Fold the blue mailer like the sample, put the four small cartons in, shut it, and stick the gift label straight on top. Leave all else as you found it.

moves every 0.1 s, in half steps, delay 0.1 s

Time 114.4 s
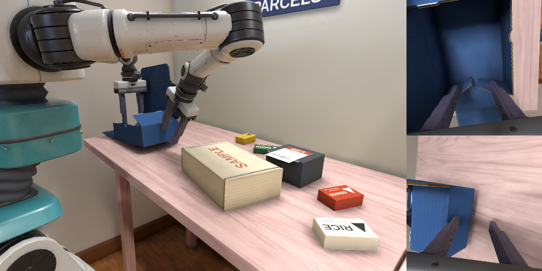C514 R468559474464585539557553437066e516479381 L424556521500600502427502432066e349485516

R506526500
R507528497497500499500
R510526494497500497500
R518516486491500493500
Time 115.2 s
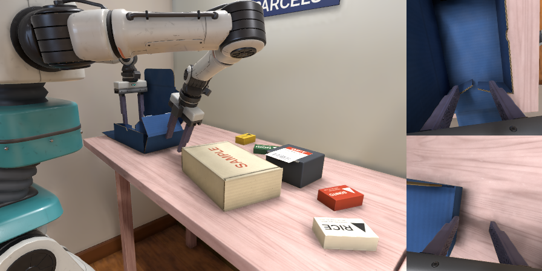C514 R475564467471590532561543434067e516480378 L425556520501600501426502433065e349485516

R520482481504500505500
R509478494505500507500
R500478504504500505500e499494487
R497486508503500503500e499492496
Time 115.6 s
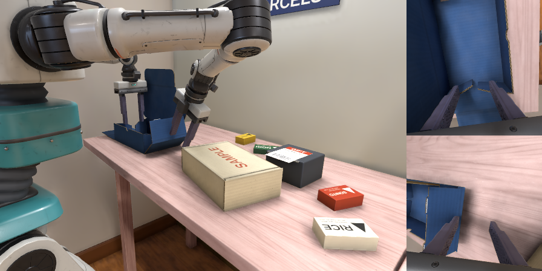C514 R478559463468588535560547435067e517480370 L425556520501600501426502432065e349485516

hold
hold
hold
R485500521504500505497
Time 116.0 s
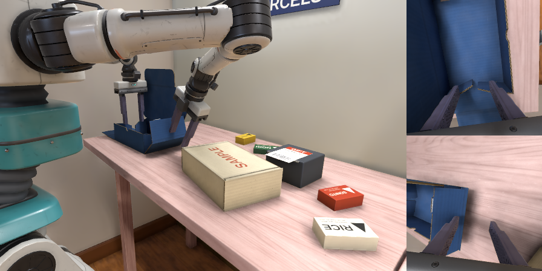C514 R478558464468588536559548435067e517479370 L425556520501600501426502432065e349486516

R470498538507500508500
R465500542508500510500
R465502542507500508500
R465502542
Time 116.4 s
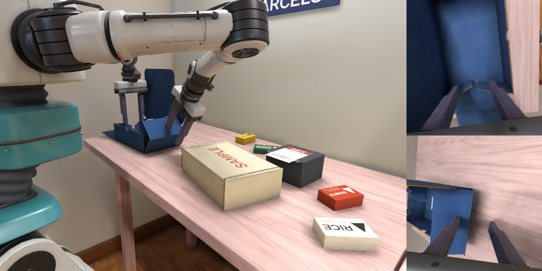C514 R472557470463584540556555438064e517480373 L425556520501600501426502432065e349486516

R466502539496500495500
R468502539483500485500e481460587
R469500536473500476500
R471502535470500473500
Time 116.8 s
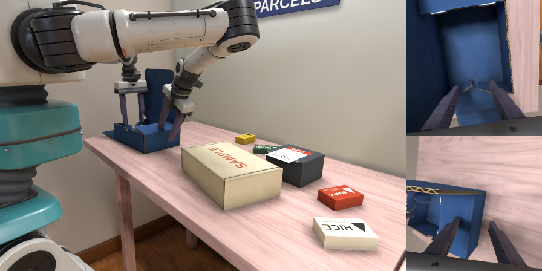C514 R464557479469589534560547435064e515477387 L425556520501600501426502432065e349486516

R472508533471500475500
R483508522481500484500
R492510507
hold
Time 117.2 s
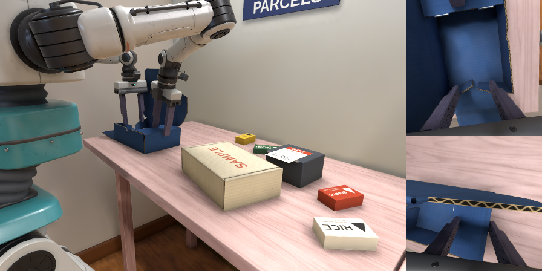C514 R460556484483597519565526428064e505469407 L425556520501600501426502432065e350486516

hold
L501504504500500500500
hold
L501504502
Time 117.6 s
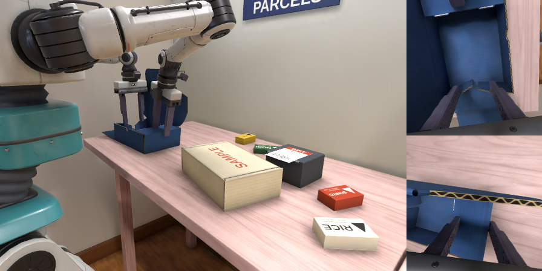C514 R460556484482597519565526428064e505469408 L425556520501600502426503433066e349485516

hold
hold
hold
L501502502500500500500
hold
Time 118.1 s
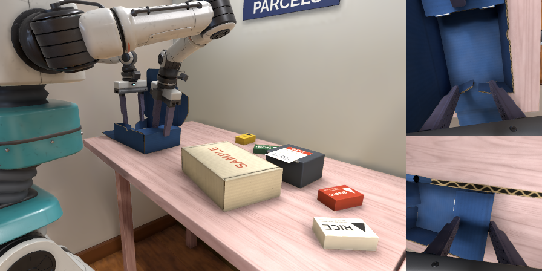C514 R460556484482597519565526428064e505469408 L425556520502600502426503432066e349485516

L500502500
hold
L500502500498500501506
R500508500497498499500
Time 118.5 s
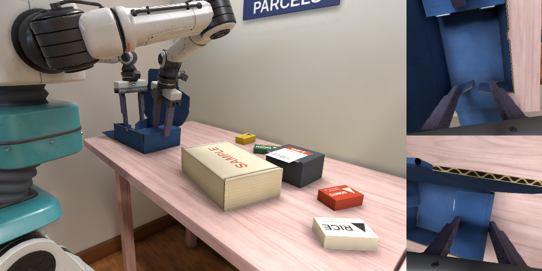C514 R460556484482597519565526428064e505469408 L425556520502600503426503432066e349485516

R501508502497498497500
R500508500497500497500
R500508500497500497500
R499510503494500496500
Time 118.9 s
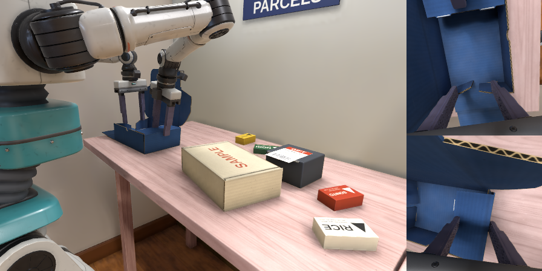C514 R460556484484597518566524428064e504468409 L425555520502600502426503432072e349485516

R499514503494500496500
hold
hold
R503508497
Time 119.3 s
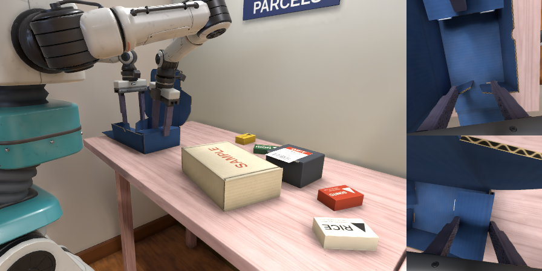C514 R459557485486598516566521428064e503468411 L425555520502600502426503432072e349485516

hold
R503508497497500499500
R503512497493500494500
R503520497487500488500
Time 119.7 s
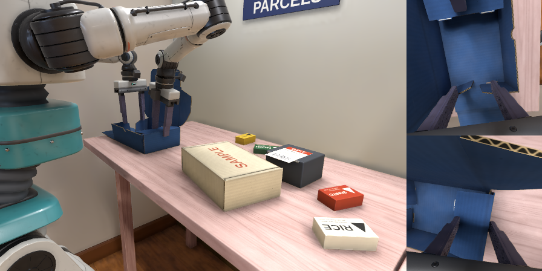C514 R459557485486598516566521428064e503468411 L425555520502600502426503432072e349485516

R506526493481500484500
R512532487478500483500
R518544480484500487500
R518550480
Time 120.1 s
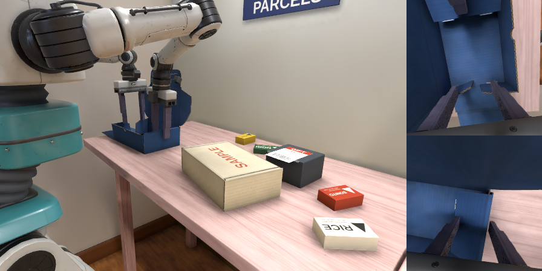C514 R460561484496600504567505426064e497468419 L425555520502600502426503432072e349485516

R513540484497500499500
R508518493
L499506503
hold
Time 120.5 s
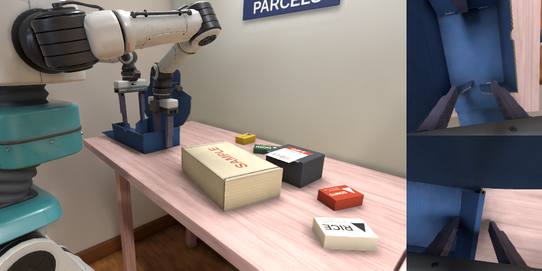C514 R463569481499600501567502426064e497471420 L425555520502600502426503432072e349485516

hold
R500506500499498498460 L501506502500500500460
R500508500499498498460 L501506502500500500460
R500510500500500500460e497500503 L499506503498500501460
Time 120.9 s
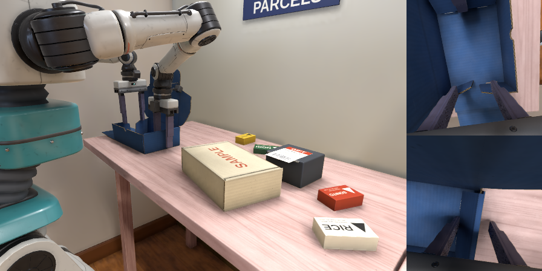C514 R463569481499600501568501427064e497472420 L425555520502600502426503433072e349485516

R503510501e497500503 L498502501497500503460
R502506499500500500461 L494482496495500504460
L496464491494496500470
L516468465490486485500
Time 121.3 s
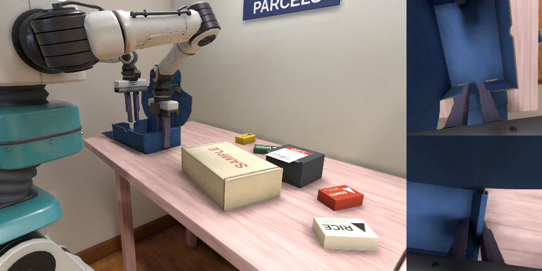C514 R463570481499600502568502427009e497471420 L425554520500600501426501433009e349485516

L539484435484476472500
L549494418482470464500
R498504501 L552496415480468461500e460522501
L554496414480468461500
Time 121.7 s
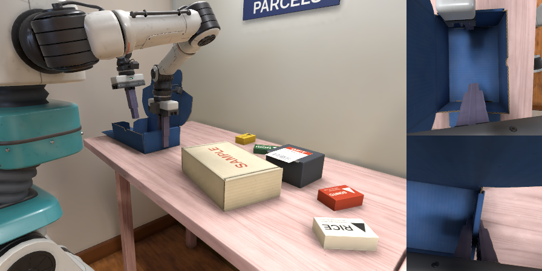C514 R463570481499600501568501427009e497471420 L432550508519598492439506421000e344487516

L555498416478468461500
L553496417478466461500
L553494417479466459500
L552494419479468459500
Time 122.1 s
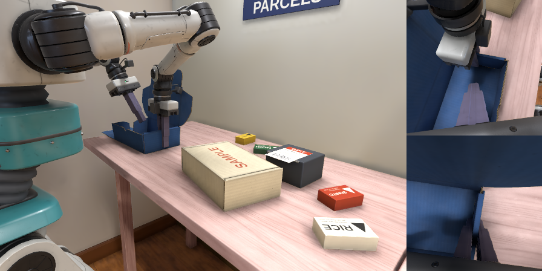C514 R463570481500600501568501427009e497472420 L443549489550586487463507407000e337494516

L549496422479470463500
L537512442484478472500
L521530466491486482500
R498508501 L509534486494494491500
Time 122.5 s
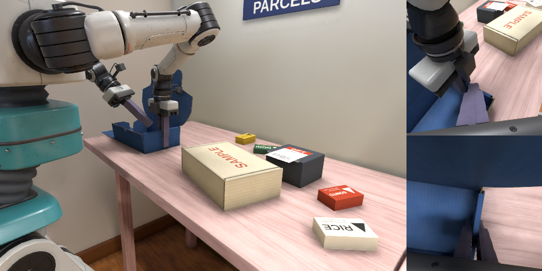C514 R463570481500600501568501427009e497472420 L453549473573568490485501401000e337506514

R498510501 L503532497
R498514501 L498538505
R498518501 L497548508
L492546512
